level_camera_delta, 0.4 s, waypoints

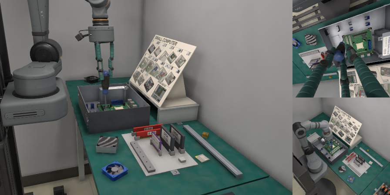R -162 278 980, 7 99 -8, -73 11 68, 37. Base. Camera 491, 2 35 94, 100 -5 0

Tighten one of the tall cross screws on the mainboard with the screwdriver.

R499499494500407497464 B500500500
